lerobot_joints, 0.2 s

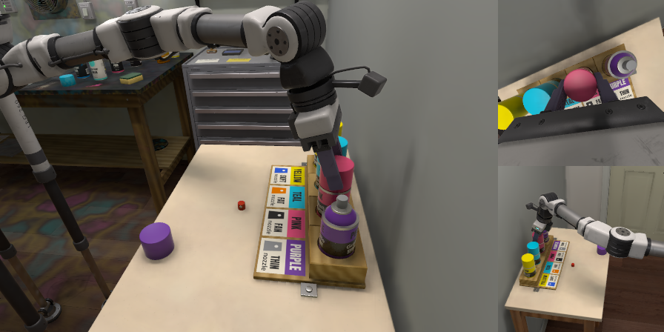R joints 0 100 96 51 88 75 -29, 920 -317 973, 31 -13 -94, -38 -92 0, 50. Torso joints 627. Camera 766 -722 1248, 3 85 -52, 100 -6 -6
{"j1.pos": -0.4, "j2.pos": 99.9, "j3.pos": 95.8, "j4.pos": 51.2, "j5.pos": 88.1, "j6.pos": 74.6, "j7.pos": -29.2, "grip.pos": 46, "t1.pos": 627.2}

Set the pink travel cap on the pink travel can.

{"j1.pos": -0.4, "j2.pos": 99.8, "j3.pos": 95.9, "j4.pos": 51.4, "j5.pos": 88.2, "j6.pos": 74.5, "j7.pos": -29.3, "grip.pos": 54, "t1.pos": 627.1}
